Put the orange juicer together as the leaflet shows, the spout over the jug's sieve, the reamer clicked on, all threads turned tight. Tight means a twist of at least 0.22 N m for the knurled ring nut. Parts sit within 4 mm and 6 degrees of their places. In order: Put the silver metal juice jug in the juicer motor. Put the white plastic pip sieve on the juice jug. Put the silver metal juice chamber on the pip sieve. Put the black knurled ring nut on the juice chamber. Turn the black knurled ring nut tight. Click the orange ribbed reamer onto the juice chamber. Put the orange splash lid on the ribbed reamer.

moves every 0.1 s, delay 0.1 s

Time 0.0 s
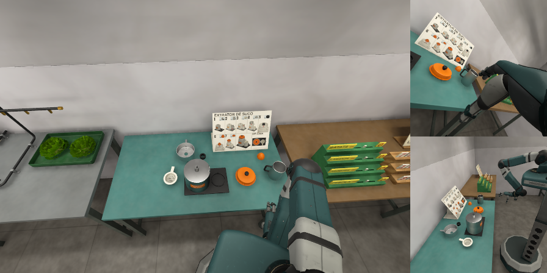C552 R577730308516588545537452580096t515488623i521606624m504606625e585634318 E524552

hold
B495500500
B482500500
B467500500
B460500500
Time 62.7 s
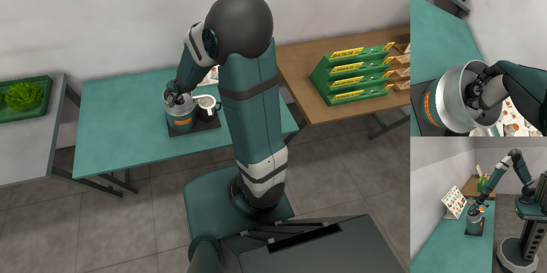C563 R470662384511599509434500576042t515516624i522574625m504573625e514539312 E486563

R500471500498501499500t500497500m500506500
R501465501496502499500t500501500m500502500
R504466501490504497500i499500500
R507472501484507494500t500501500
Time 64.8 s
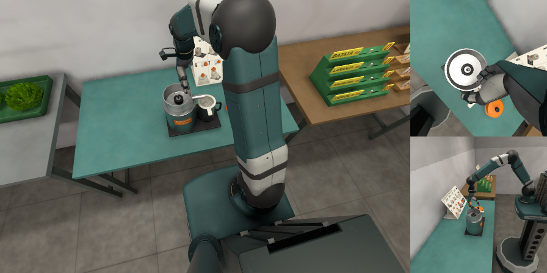C563 R484642381525580445467560573053t554537619i523609621m504601627e516542318 E486563

Rt494555460i503523482m500540477
Rt484532477i501510490m498525480
Rt488512493i501503497m497511490
Rt496497506i501494507m497487506
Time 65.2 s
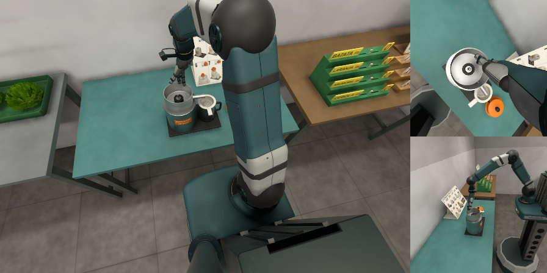C563 R484642380526579445467561572025t561601575i527642598m509639615e516542319 E486563

Rt492488514i502483515m496432507
Rt483482517i502478518m496403471
Rt476481513i501476515m499421442
Rt482489507m500466444
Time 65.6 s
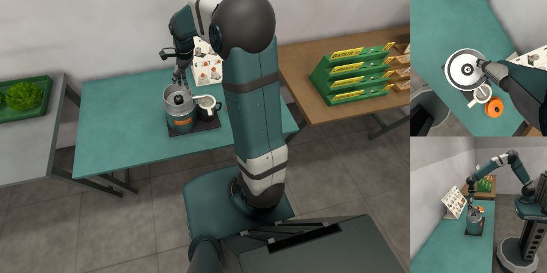C563 R484642381525580445467560572000t547588591i529624614m505554608e516542318 E486563

Rt489493502i500489505
Rt497498500m500501492
Rt500498500
R500506500t500498500
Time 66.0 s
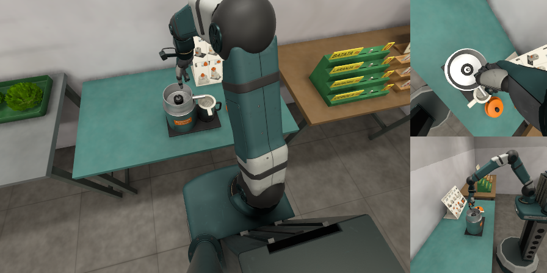C563 R484642381525580445467560573000t533580594i529610621m505540565e516542318 E486563

R500518500t500498500
R501527500t499499500
R501531500
R502524493
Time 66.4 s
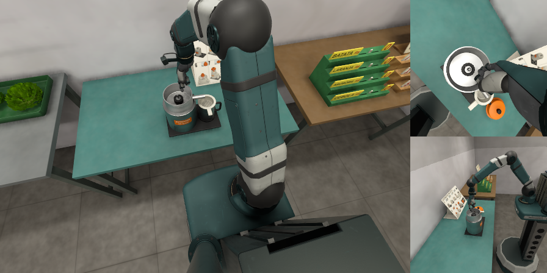C563 R484650381525580445467561572000t533578595i529610621m505540564e514545322 E486563

R506512481
R505502473501498500500
R499499474500497500500
R489500479500495500500
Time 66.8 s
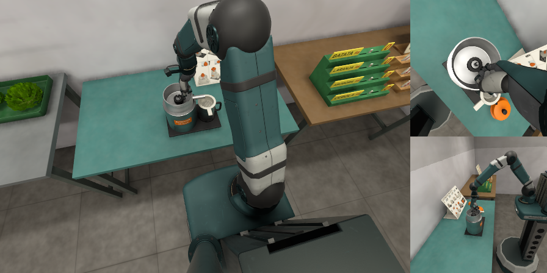C563 R485654373525580446466560573000t533578595i526611621m505540564e515542318 E486563

R481501486500494500500i503500500
R476502496499494499500
R476502508499495499500i505508497
R481501517i505510496
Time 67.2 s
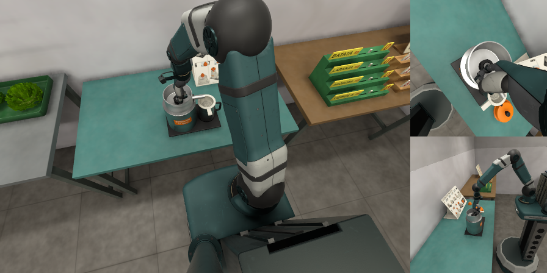C563 R478654369529580447461560570000t533578595i527600625m505540564e511543318 E486563

R489501524500500500500i503513496
R500501525500503500500i501509497
R510500522500505500500i498508497
R518500514500506500500i495505498
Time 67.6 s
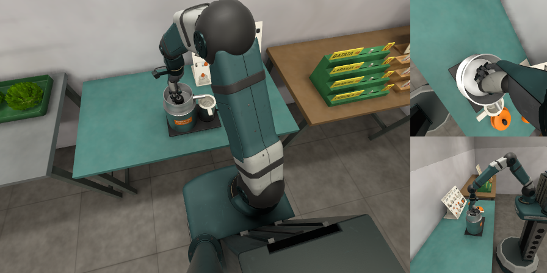C563 R475654377529580447461560570000t533578595i535612620m505540564e511546322 E486563

R523500504500505500500
R522500494500504500500i496501500
R517500485i496498501
R510499480i498496502
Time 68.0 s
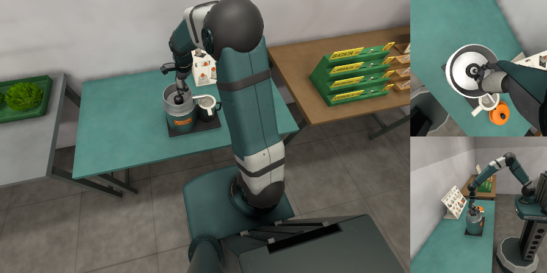C563 R483655378526580446466560572000t532578595i530620617m505540564e514544320 E486563

R501500477500498500500i499494503
R491500479499495500500i501492504
R482500485499493499500i505492504
R475500495500493500500i509494503
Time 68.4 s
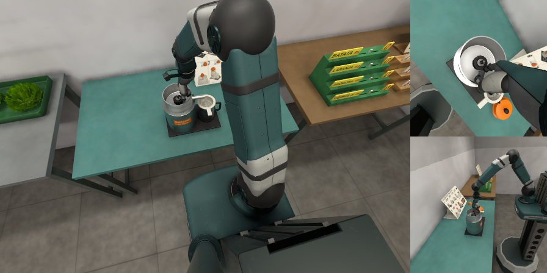C563 R483654369527580446464560572000t532578595i520610621m505540564e513541316 E486563

R474501507500494500500i508500501
R481501517i507504499
R490501524500500500500i504508497
R499501525500503500500i502510497
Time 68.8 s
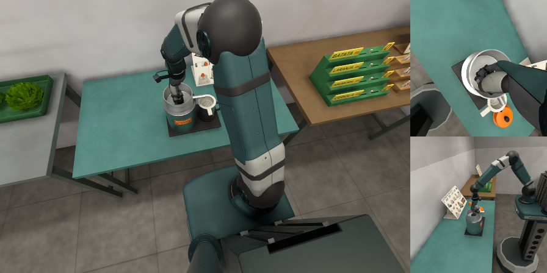C563 R475654372530580448460560569000t532578595i531600625m505540564e510545320 E486563

R509500523500505500500i500508497
R519500516500506500500i497505499
R524501505500506500500i495502499
R523501493i494499501
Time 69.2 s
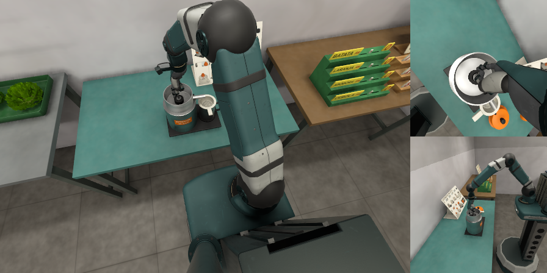C563 R479654380527580447464560572000t532578595i536615619m505540564e513546322 E486563

R518501483499502500500i495495502
R510500478i494492504
R501500476499498499500i496490504
R491500479499495499500i499491504
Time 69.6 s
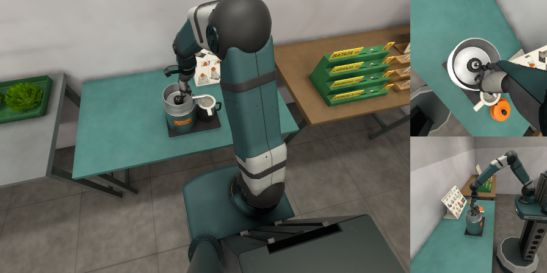C563 R485655373525580446466560573000t532578595i525614620m505540564e515542317 E486563

R482500486499493500500i503495502
R478500496500494500500
R477500507500495500500i504501500
R481500516
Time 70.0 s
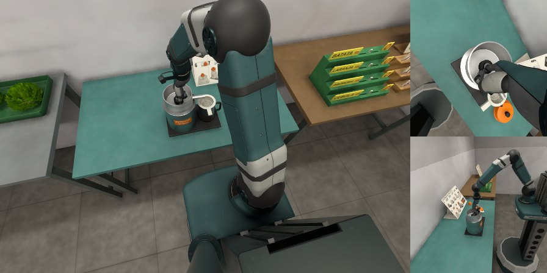C563 R479654369529580447461560570000t532578595i526601624m505540564e512542317 E486563

R488501523500500500500i502506498
R498500525500503500500i500510497
R509500525501505501500i500512496
R520500519501506501500i495511497
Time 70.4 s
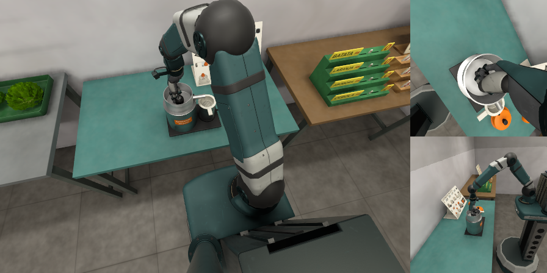C563 R475654377530580447461560569000t532578595i536605623m505540564e511546322 E486563

R527501507500507500500i493506498
R521501499499505500500i493502500
R509500497i494500500
Ri498497501
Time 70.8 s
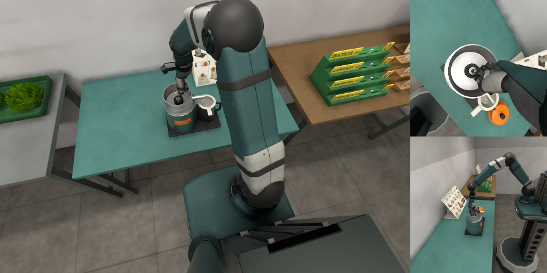C563 R483655379526580446466560572000t532578595i529615619m505540564e513545322 E486563

Ri500495502
Ri502495502
R501500499
R502500497
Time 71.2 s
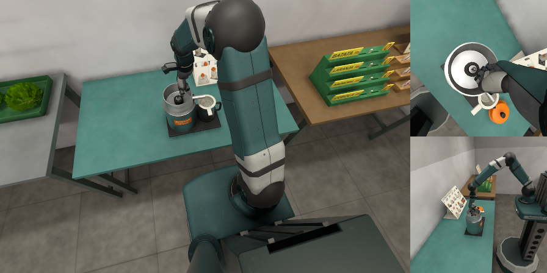C563 R483655379526580446466560572000t532578595i528612621m505540564e514545322 E486563

R503500495i501497501
R504500494500500500500
R503500494
R503500494i502496502
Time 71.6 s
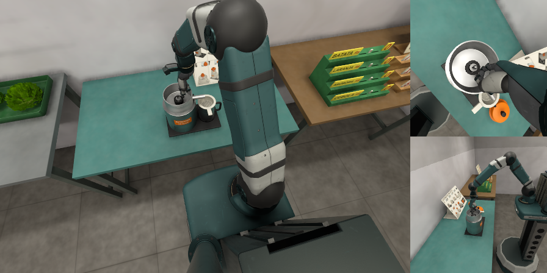C563 R484655378525580446466560573000t532578595i528611621m505540564e514544321 E486563

R503500494
R502500493
R501500493
R500500493i503497501
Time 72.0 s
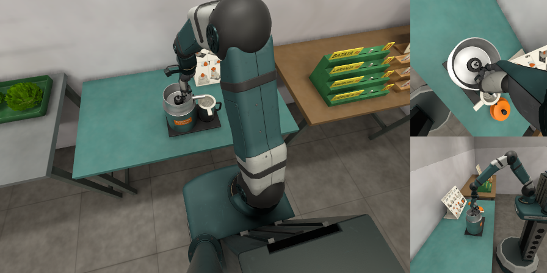C563 R485655375525580446466560573000t532578595i528610622m505540564e515543319 E486563

R500500493i503498500
R499500493
R498500493500498500500
R497500494i504501499
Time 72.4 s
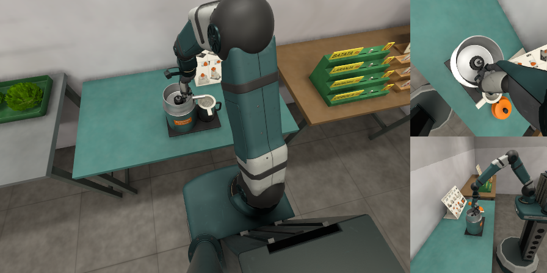C563 R485655373525580446466560573000t532578595i528607622m505540564e515542318 E486563

R497500494500498500500i504502499
R496500494
R495500495499498500500i503505498
R495501496499497500500i502504499
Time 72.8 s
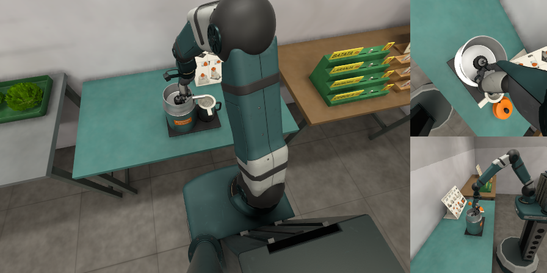C563 R484654370526580446465560572000t532578595i530606622m505540564e515541316 E486563

R494501497i502505498
R493501497500498500500
R492500498500498500500i502507497
R493500500500498500500
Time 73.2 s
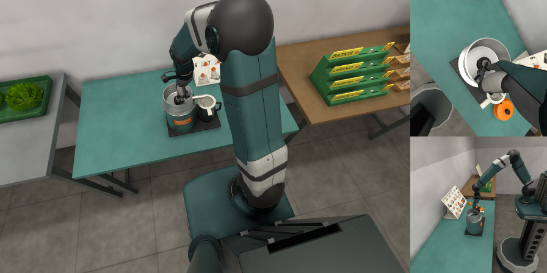C563 R482655369528580446463560571000t532578595i530605622m505540564e514541316 E486563

R493500500500498500500i501509497
R493501501500498500500
R492501502i502510496
R492501503500498500500i502510496
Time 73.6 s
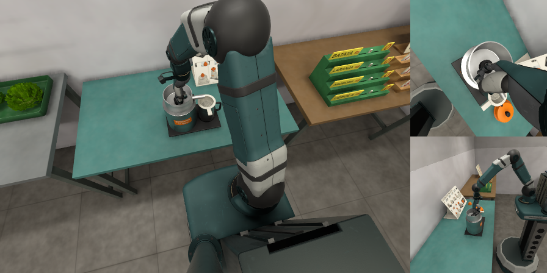C563 R480654368529580447462560570000t532578595i529606623m505540564e513542316 E486563

R493501504i501511496
R493501505i501512495
R494500505i499511495
R494500506i499511495
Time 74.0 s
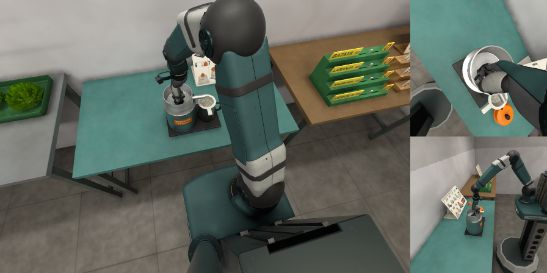C563 R478654369530579447461561569000t532578595i531608622m505540564e512542317 E486563

R494500507501500501500i498512495
R494500508
R500501501500500500500
R503501497i496507496
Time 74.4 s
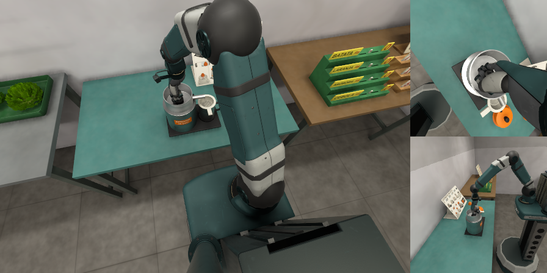C563 R476654370531580448460560569000t532578595i531613620m505540564e511543317 E486563

Ri496504498
R501500501i495503498
hold
Ri496502499
Ri495501500
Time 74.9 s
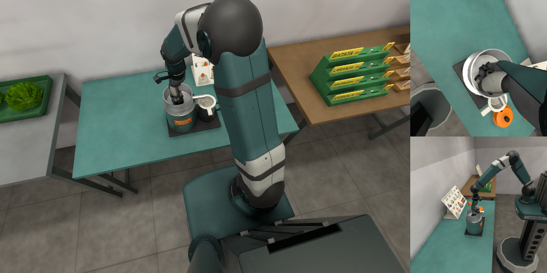C563 R477654369531579448459561568000t532578595i530618617m505540564e511543317 E486563

R503497498i495499501
R505492494i496499501
R505482494i496497502
R504473498501502500500i496496502
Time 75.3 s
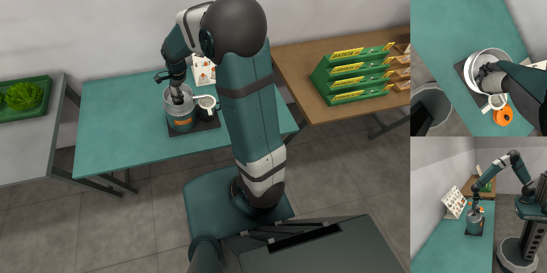C563 R478651367531579448460561568000t532578595i527617618m505540564e513540314 E486563

R502473502i499493503
R500479503500501500500i502494502
R500488502
hold
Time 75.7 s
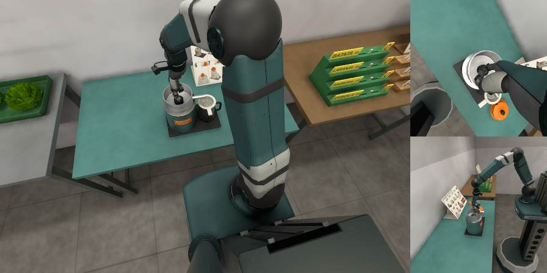C563 R478642368530580448460560570000t532578595i528610621m505540564e515538310 E486563

Ri501500500
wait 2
Rt500496505i500499501m500499502
Rt498479520i497498502m500499520
Rt492446531i494497502m500519548
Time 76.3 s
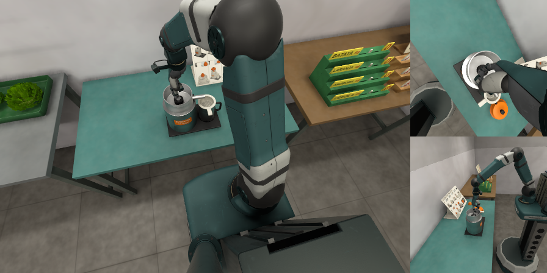C563 R478642368530580448461560569000t532573601i528610622m505539569e515538310 E486563

Rt488429526i493496502m499549556
Rt486432511m499560541
Rt489455498m499545515
Rt493477496m500525501
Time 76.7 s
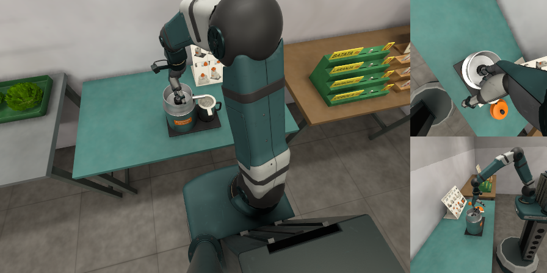C563 R478642368530580448461560569087t518497626i521606624m504594626e515538310 E486563

Rm500513499
hold
hold
R498499504504498502500t500503501i500496502m500497500
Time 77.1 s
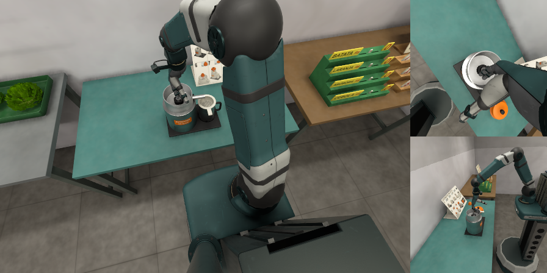C563 R478642368530580448461560569096t515488623i521606624m504606626e515538310 E486563

R495499508509495505500t500515502i500483502m500488500
R493498512515491508500t500515501i500484501
R491499516520488509500t500512500m500489500
R489500519523487510500t500508499i500492499m500488500
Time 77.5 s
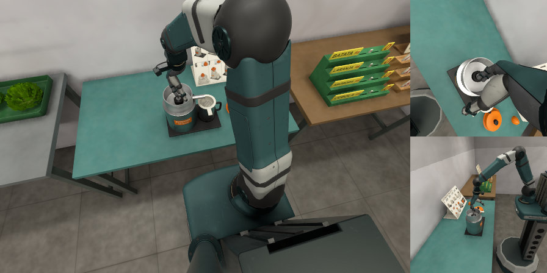C563 R475642374526591468447541574074t515503625i521589625m504594626e517535306 E486563

R488504519525488510500t500511500i500495500m500488500
R490515516525488509500t500507500i500494500m500489500
R492526512524489508500t500505500i500495500m500495500
R496537507517493505500t500500499i500498500m500500499
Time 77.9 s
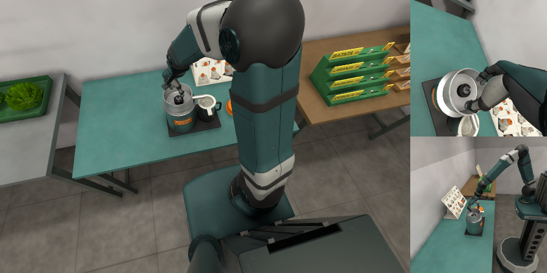C563 R470648382517598506431507572055t515512625i521582625m504581626e518535305 E486563

R499542502509496502500t500507499i500495500m500498499
R500537500t500502500i500498500m500498500
R500526499t500510500i500493500m500495500
R501512499t500498500i500501500m500500501
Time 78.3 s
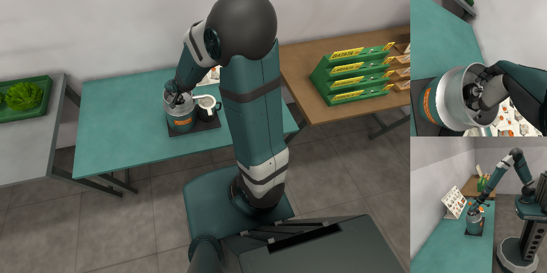C563 R470662383515598514428501570048t515516624i521578625m504579625e513540313 E486563

hold
R500500500
hold
hold
hold
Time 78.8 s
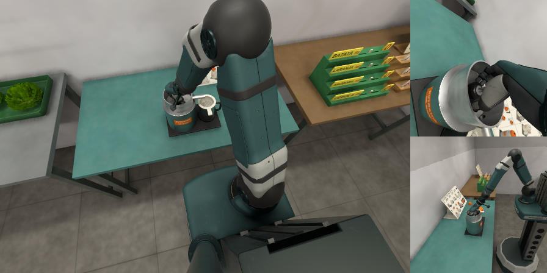C563 R470663383514598514428500570051t515514624i521580625m504580626e513540313 E486563

Rt500505500i500495500m500494499
hold
Ri500495500
Rt500504500i500495500m500495500
Ri500495500
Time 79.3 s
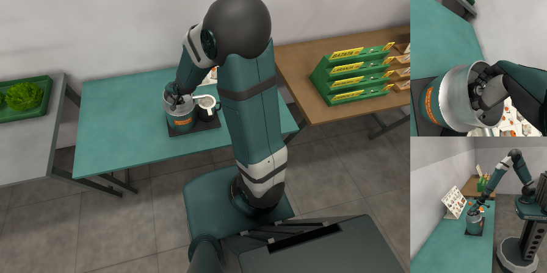C563 R470663383514598514428500570040t515519624i521574625m504574625e513540313 E486563

Rt500503500i500498500m500501500
Rt500504500i500497500m500499500
Rt501516497i500489497m500494498
Rt502527493i499481495m500489497
Rt503530491i499479494m500488497
Rt503531490i499479494m500487496
R501500500i499479494
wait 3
R501500501499502502500
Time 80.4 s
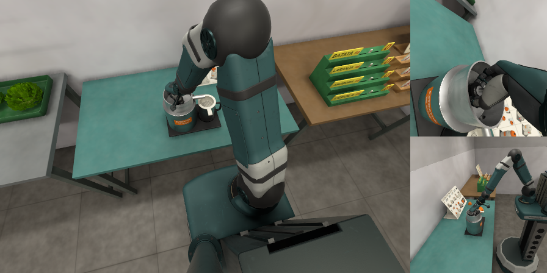C563 R470663383514598514428501569035t515522624i521572625m504573625e513540313 E486563

R501500501498505503500
R501500501497507504500
R502500502496509505500
R502500502495511506500
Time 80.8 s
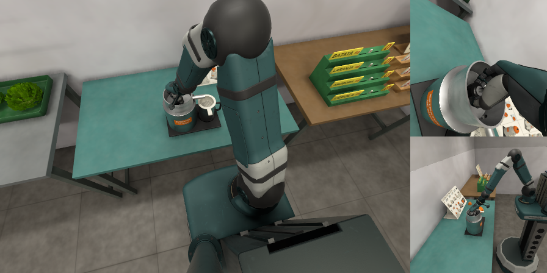C563 R470663383510599509435500576035t514522624i521571625m504573625e513540313 E486563

R502500502495512506500
R503500502495512506500
R503500502496512507500
R503500501496512507500
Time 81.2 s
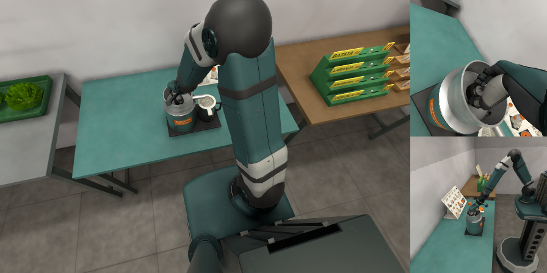C563 R470663383502600501448500586035t511522624i521571625m504573625e513540314 E486563

R503500501496512507500t508532490
R504500502497511507500
R504500501497510506500t511531490
R504500501498508505500
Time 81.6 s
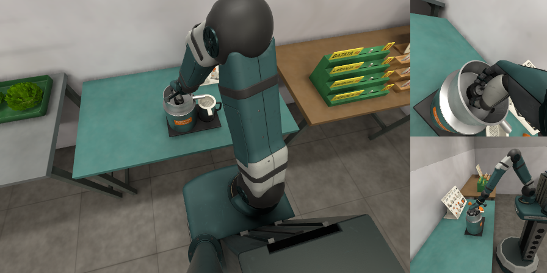C563 R470663383492600497461500592035t510522624i522571625m504573625e514540314 E486563

R504500501498506504500
R503500501499504502500t513531490
hold
hold
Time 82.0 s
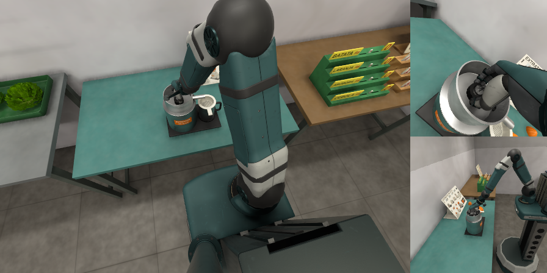C563 R470663383489599496466500594035t510522624i522571625m504573625e514540314 E486563

Rt514532490
hold
Rt515532490
hold
hold
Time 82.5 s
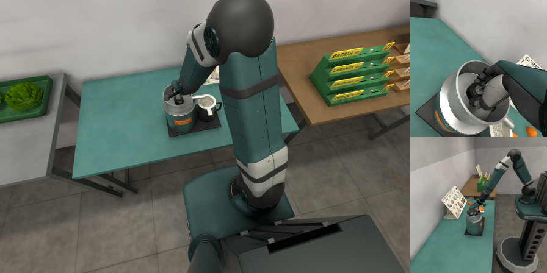C563 R470663383489599496465500594035t511522624i522571625m504573625e514540314 E486563

Rt508517497i498489498m500493499
Rt499500500i500499500m500499500
Rt499498500i500502500m500502500
R503500501t500496500i500504500m500504500
Rt502492500i499508500m500508500
Rt504493500i499508499
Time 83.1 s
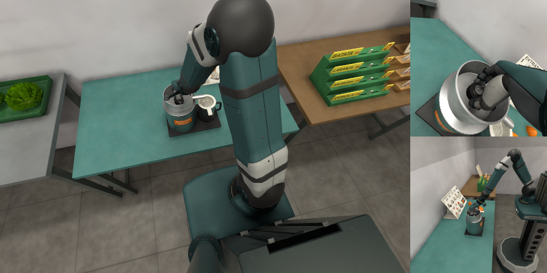C563 R470663383489599496466500594042t510519624i522575626m504576625e514540314 E486563

Rt504496500i499505499m500502500
Ri499501500
Rt501501500
Rt501501500
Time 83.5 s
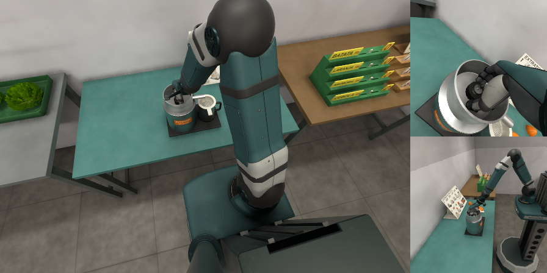C563 R471663383489599496467500594051t515514624i521580626m504579625e514540314 E486563

Ri500499500
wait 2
R500500500501497498500m501500500
R499500500502493496500
R498500499503489493500
R498500499504486491500
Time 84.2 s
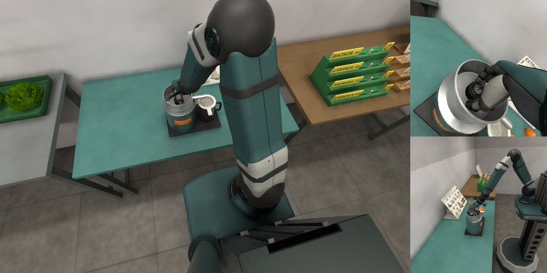C563 R470663383493600497460500592050t515514624i521580625m505579625e514540314 E486563

R498500499506484490500m499500500
R498500498507482490500
R498500498507483490500
R499500498506485492500
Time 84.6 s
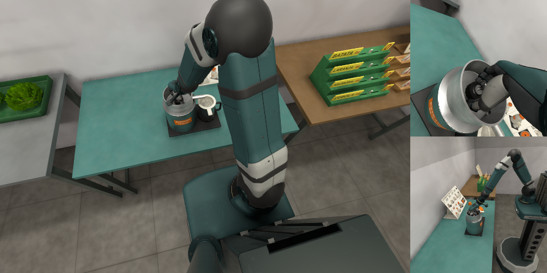C563 R470663383507600506439500580050t515514624i521580625m504579625e513540314 E486563

R499500498505489494500
R499500499503493496500
R500500500502497498500
R500500500
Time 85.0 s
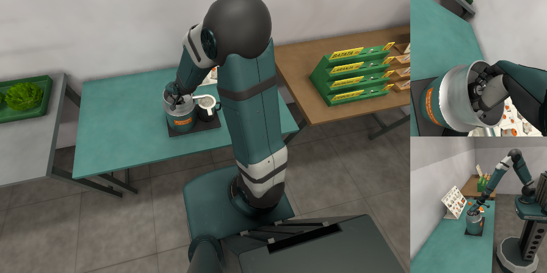C563 R470663383514598514429500570050t515514624i521580625m504579625e513540313 E486563

R500500500500500500500
hold
Rt500505500i500495500m500495500
hold
Ri500495500m500495500
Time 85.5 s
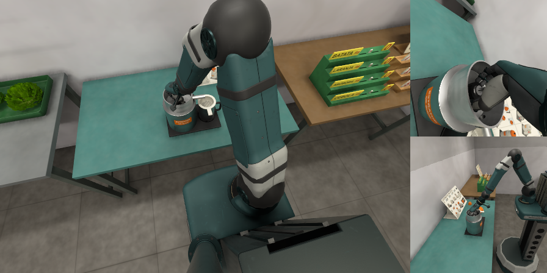C563 R470663383514598514428500570046t515516624i521577626m504577625e513540313 E486563

Rt500504500i500495500m500495500
Ri500495500m500495500
Rt500499500i500499500m501500500
Rt501511498i500493498m500497499
Rt502524494i500485496m500493497
Rt503532491i499479494m500489497
hold
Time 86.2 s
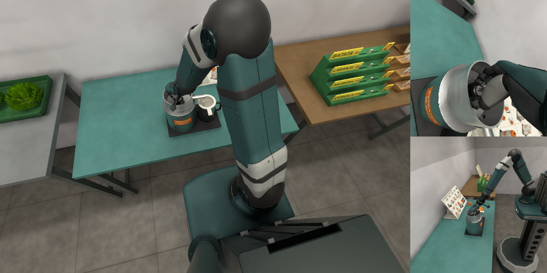C563 R470663383514598514428500570036t516521624i521572625m504572625e513540313 E486563

Rt502531491i499478494m501489497
Rt502531490
Rt502528492i500480495m501490497
Rt501525493i499483495m500491497
R500500500499502501500t502528492i499480495m500490497
R500500500498504502500t502531490i499478494m500489497
R501500500497506503500
